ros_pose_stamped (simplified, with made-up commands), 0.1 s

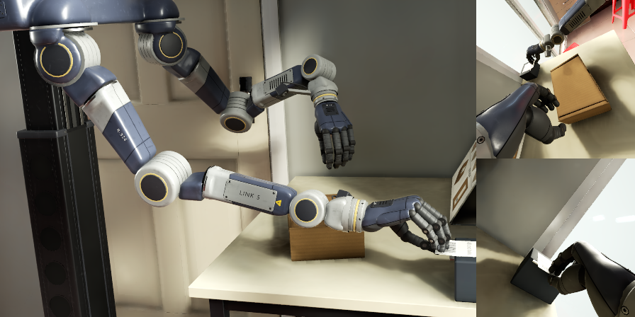R 769 -162 83, 71 1 -70, 70 2 71, 3, tips 15 36 124, 21 53 125, 4 55 126, -12 51 122, -27 51 109. L 505 179 153, 0 0 -100, -45 89 0, 36, tips 15 -22 124, 21 -73 125, 4 -73 126, -12 -73 122, -28 -75 109. Base. Camera 817 -1288 498, -34 92 -21, 94 33 -7
right_pose: {position: {x: 0.7689, y: -0.1622, z: 0.0834}, orientation: {x: 0.646, y: 0.658, z: 0.274, w: 0.274}}
right_gripper: {position: 0.0027}
right_thumb: {thumb_x: 0.0153, thumb_y: 0.0362, thumb_z: 0.1243}
right_index: {index_x: 0.0214, index_y: 0.0526, index_z: 0.1248}
right_middle: {middle_x: 0.0043, middle_y: 0.0551, middle_z: 0.1258}
right_ring: {ring_x: -0.0124, ring_y: 0.0508, ring_z: 0.1217}
right_little: {little_x: -0.0274, little_y: 0.0512, little_z: 0.1089}
left_pose: {position: {x: 0.5048, y: 0.1792, z: 0.1532}, orientation: {x: -0.233, y: 0.973, z: -0.001, w: 0.000}}
left_gripper: {position: 0.0361}
left_thumb: {thumb_x: 0.0151, thumb_y: -0.0216, thumb_z: 0.1238}
left_index: {index_x: 0.0206, index_y: -0.0728, index_z: 0.1249}
left_middle: {middle_x: 0.0042, middle_y: -0.0727, middle_z: 0.1256}
left_ring: {ring_x: -0.0125, ring_y: -0.0731, ring_z: 0.1216}
left_little: {little_x: -0.0276, little_y: -0.0751, little_z: 0.1090}
base: {forward: 0.0000, left: 0.0000, turn_left: 0.000}

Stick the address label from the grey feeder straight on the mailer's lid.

right_pose: {position: {x: 0.7712, y: -0.1619, z: 0.0875}, orientation: {x: 0.647, y: 0.659, z: 0.272, w: 0.270}}
right_gripper: {position: 0.0000}
right_thumb: {thumb_x: 0.0159, thumb_y: 0.0462, thumb_z: 0.1213}
right_index: {index_x: 0.0210, index_y: 0.0495, index_z: 0.1236}
right_middle: {middle_x: 0.0043, middle_y: 0.0508, middle_z: 0.1241}
right_ring: {ring_x: -0.0125, ring_y: 0.0495, ring_z: 0.1213}
right_little: {little_x: -0.0275, little_y: 0.0512, little_z: 0.1089}
left_pose: {position: {x: 0.5074, y: 0.1705, z: 0.1535}, orientation: {x: -0.233, y: 0.973, z: -0.001, w: 0.000}}
left_gripper: {position: 0.0362}
left_thumb: {thumb_x: 0.0153, thumb_y: -0.0213, thumb_z: 0.1238}
left_index: {index_x: 0.0205, index_y: -0.0730, index_z: 0.1249}
left_middle: {middle_x: 0.0042, middle_y: -0.0726, middle_z: 0.1257}
left_ring: {ring_x: -0.0125, ring_y: -0.0727, ring_z: 0.1216}
left_little: {little_x: -0.0272, little_y: -0.0755, little_z: 0.1091}
base: {forward: 0.0000, left: 0.0001, turn_left: 0.000}
